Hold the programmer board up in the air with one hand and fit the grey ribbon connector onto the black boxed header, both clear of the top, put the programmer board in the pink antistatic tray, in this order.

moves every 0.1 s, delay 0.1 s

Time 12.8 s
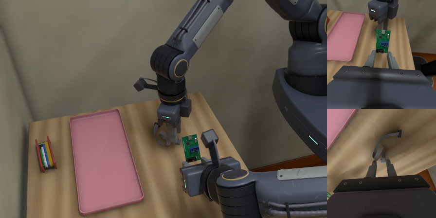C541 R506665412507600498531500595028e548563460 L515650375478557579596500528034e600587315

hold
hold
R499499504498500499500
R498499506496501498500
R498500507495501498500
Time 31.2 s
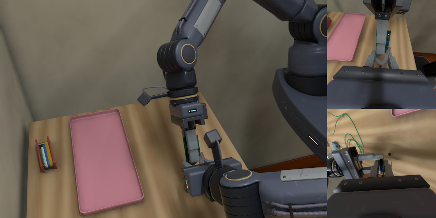C541 R515647375515582444479558579015e541569471 L515650375475557578596503528034e601588314

hold
hold
hold
hold
hold
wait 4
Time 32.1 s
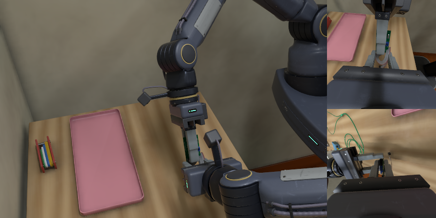C541 R515647375515582444479558579015e541569471 L515650375475557578596503528034e601588314

hold
hold
hold
hold
hold
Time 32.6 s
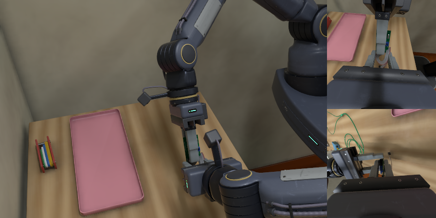C541 R515647375515582444479558579015e541569471 L515650375475557578596503528034e601588314

hold
hold
hold
hold
hold
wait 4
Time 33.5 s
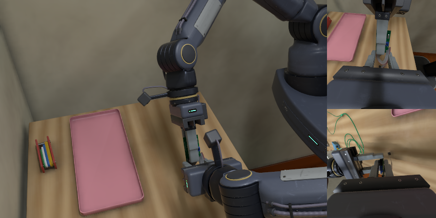C541 R515647375515582444479558579015e541569471 L515650375475557578596503528034e601588314

hold
hold
hold
hold
hold
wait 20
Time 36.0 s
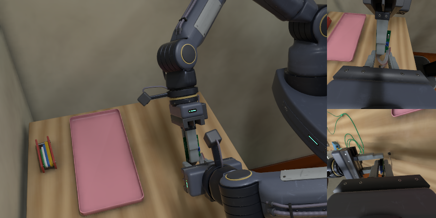C541 R515647375515582444479558579015e541569471 L515650375475557578596503528034e601588314

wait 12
R501499501500500500517
hold
hold
hold
hold
hold
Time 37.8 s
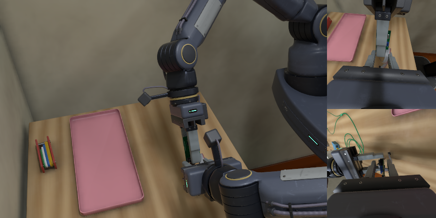C541 R515647375516582444479558579032e541569471 L515650376475557578596503528034e601588314

hold
R500496503
R499492506
R497480514
R495467523
R499462532502500501500
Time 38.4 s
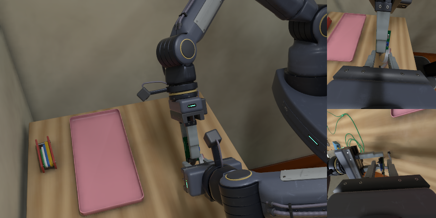C541 R514641379515582444479558579032e544565476 L515650375475557578596503528034e601588314

R507467536504500501500
R519480538507500502500
R530493538511500503500
R535499536512500503500e526476515
R532501532511500503500
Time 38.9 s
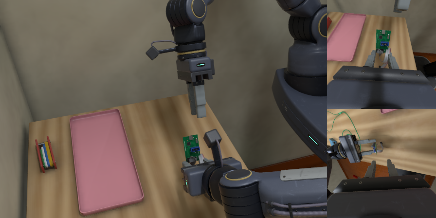C541 R522630398512589455477546586032e558550487 L515650375475557578596503528034e601588314

R523501525508499502500
R517501517506499501500
R510500509
R504500504502500500500
hold
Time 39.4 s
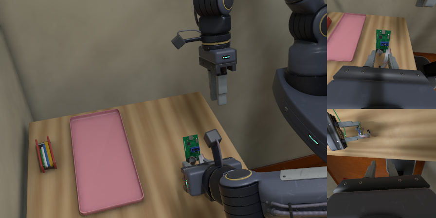C541 R532630407510593465476536590032e564546490 L515650375475557578596503528034e601588314

R501499501500500500500
R501499501
hold
L495492502498497498500
L486483504496493494500
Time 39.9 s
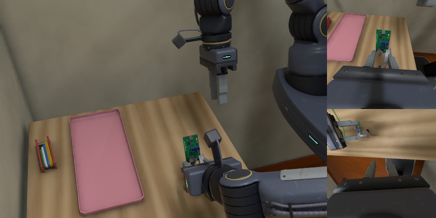C541 R532630407510593465476536590032e564546490 L515650375475557578596502529034e601586315

L475470508493487490500
L466461510490482488500
L460458512488479487500
L458463512489477487500
L458476511489475489500
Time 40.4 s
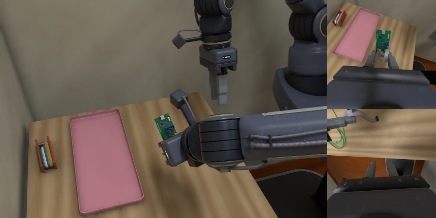C541 R532630407510593465476536590032e564546490 L499633380468574559583491556034e590567335

L458490510490474491500
L458498510490474493500
L458502510490473494500
L458502510491472496500
L459502509491472499500
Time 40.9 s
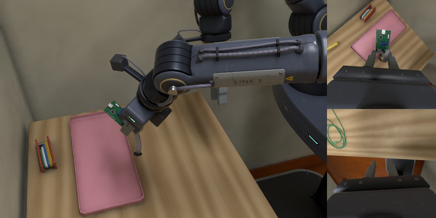C541 R532630407510593465476536590032e564546490 L476629386460588527546494589034e575566361

L467510505493472497500
L481523500496473493500
L501539490499476487500
L519552482502479482500
L530557477503482479500
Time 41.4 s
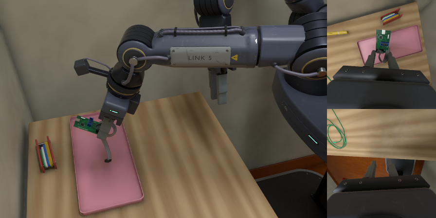C541 R532630407510593465476536590032e564546490 L466641385468595501499499600034e562580377

L532556477503483479500
L526551483502486483500
L519546488501490488500
L511531493500495494500
L505517498500498498500
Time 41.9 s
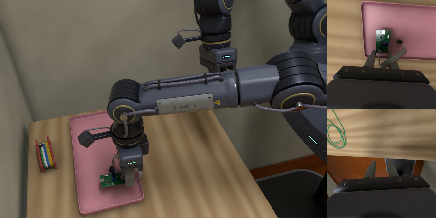C541 R532630407510593465476536590032e564546490 L478668376497600500474499597034e557596375

L502507500
hold
hold
L501499500500500500500
hold
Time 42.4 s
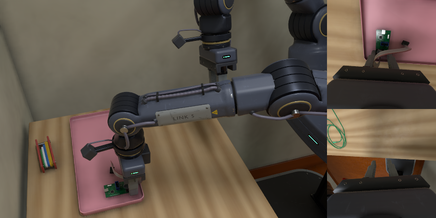C541 R532630407510593465476536590032e564546490 L478671375498600500473500596034e557597375

L501499500500500500514
hold
hold
hold
L502498500
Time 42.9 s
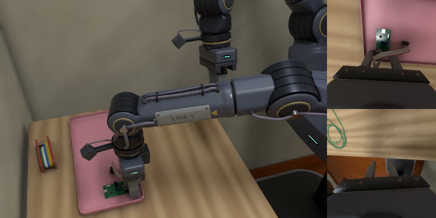C541 R532630407510593465476536590032e564546490 L478671375498600500473500596048e557598375

L503492500
L506483501
L511469501
L517460500
L525457498
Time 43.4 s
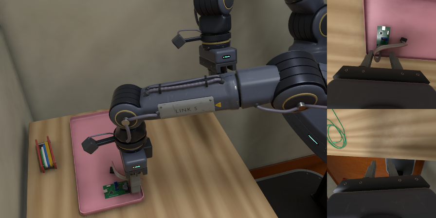C541 R532630407510593465476536590032e564546490 L481662376498600500473500596048e561585373

L530462497e524456485
L530470495e524463485
L528476494
L521483496
L514489498
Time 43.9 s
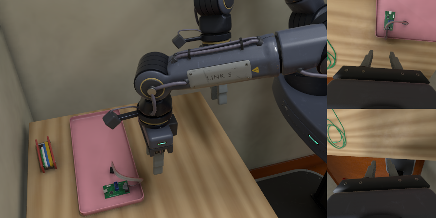C541 R532630407510593465476536590032e564546490 L495645373498600500473500596048e573565367

hold
hold
hold
L501499500
hold
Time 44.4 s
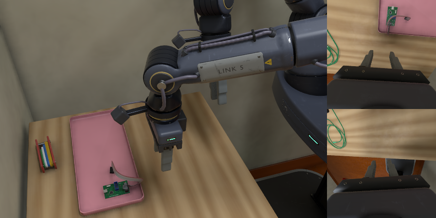C541 R532630407510593465476536590032e564546490 L497644373498600500473500596048e574564366

hold
L501499499
hold
hold
hold
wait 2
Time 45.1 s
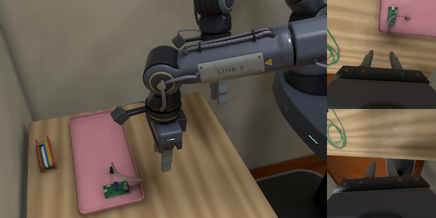C541 R532630407510593465476536590032e564546490 L497644373498600500473500596048e574564366

hold
hold
hold
hold
hold
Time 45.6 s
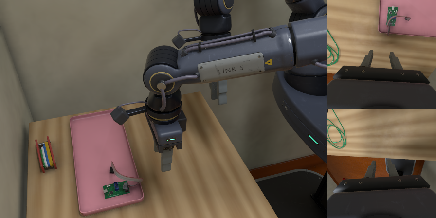C541 R532630407510593465476536590032e564546490 L497644373498600500473500596048e574564366

done
